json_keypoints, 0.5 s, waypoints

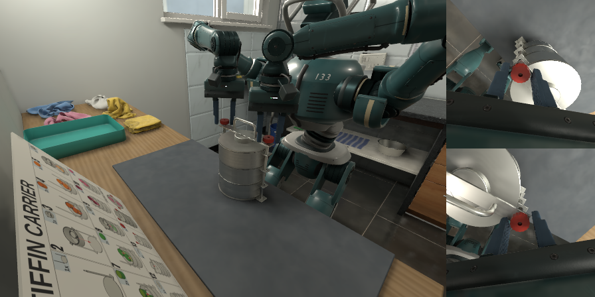R 407 -83 210, 0 0 -100, 69 -72 0, 35. L 405 84 211, 0 1 -100, 64 -76 -1, 35. Base. Camera 815 368 433, -59 -66 -47, -75 66 1
{"right": {"points": [407.6, -82.7, 330.4, 388.1, -62.6, 210.5, 426.3, -102.9, 210.3]}, "left": {"points": [405.7, 83.0, 330.8, 423.1, 62.8, 210.7, 387.8, 104.6, 211.0]}, "base": [0.0, 0.0, 0.000]}

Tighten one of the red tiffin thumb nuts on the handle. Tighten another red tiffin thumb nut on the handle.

{"right": {"points": [407.0, -82.3, 330.7, 380.5, -91.3, 210.8, 433.3, -74.2, 210.7]}, "left": {"points": [405.9, 83.6, 331.3, 431.7, 90.6, 211.1, 378.7, 76.7, 211.4]}, "base": [-0.1, 0.2, 0.000]}
